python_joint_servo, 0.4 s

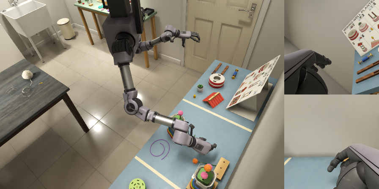R joints 10 41 70 70 -35 22, 566 -532 80, 41 57 -71, 81 -58 0, 29, tips 15 16 124, 23 76 126, 5 44 74, -11 40 66, -27 38 59. L joints -15 11 136 0 -55 0, 450 307 220, 49 12 -87, -87 12 -47, 96, tips 15 22 118, 27 -115 120, 5 -117 119, -17 -116 115, -42 -112 96. Torso joints 514. Base. Camera 400 -1127 1151, -21 65 -73, 98 17 -13
right.servo_j([0.179, 0.721, 1.227, 1.220, -0.614, 0.386])
right.gripper.move(0.029)
right.move_thumb(0.015, 0.016, 0.124)
right.move_index(0.023, 0.076, 0.126)
right.move_middle(0.005, 0.044, 0.074)
right.move_ring(-0.011, 0.040, 0.066)
right.move_little(-0.027, 0.038, 0.059)
left.servo_j([-0.260, 0.184, 2.372, 0.007, -0.961, 0.007])
left.gripper.move(0.096)
left.move_thumb(0.015, 0.022, 0.118)
left.move_index(0.027, -0.115, 0.120)
left.move_middle(0.005, -0.117, 0.119)
left.move_ring(-0.017, -0.116, 0.115)
left.move_little(-0.042, -0.112, 0.096)
torso.move(0.514)
base.move(0.000, 0.000, 0.000)

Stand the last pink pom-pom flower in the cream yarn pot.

right.servo_j([0.179, 0.721, 1.227, 1.221, -0.614, 0.386])
right.move_thumb(0.016, 0.017, 0.124)
right.move_ring(-0.012, 0.040, 0.066)
right.move_little(-0.027, 0.038, 0.060)
left.servo_j([-0.258, 0.181, 2.371, 0.005, -0.961, 0.005])
left.move_thumb(0.015, 0.023, 0.118)
left.move_index(0.027, -0.118, 0.117)
left.move_middle(0.005, -0.116, 0.120)
left.move_ring(-0.017, -0.116, 0.116)
base.move(-0.101, -0.071, 0.118)
